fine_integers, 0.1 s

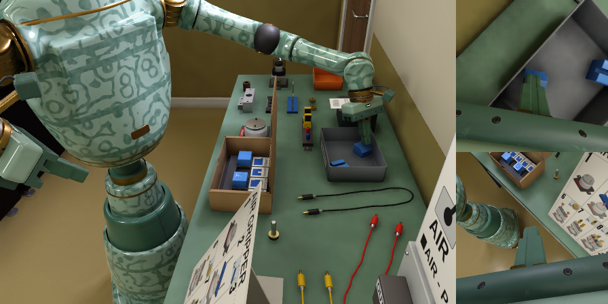R 452 -286 333, 0 62 -79, 100 1 0, 0. L 606 455 50, 32 -14 -94, -40 -92 0, 0. Base. Camera 906 -416 642, -58 57 -58, 74 67 -7
45202,-28593,33343,-18310,-18409,-6355,0,60629,45470,4973,29563,-6106,5396,0,0,0,0

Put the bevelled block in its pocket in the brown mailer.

45181,-28579,33348,-18311,-18408,-6351,0,60171,45127,4819,29563,-6105,5390,0,10,-18,1
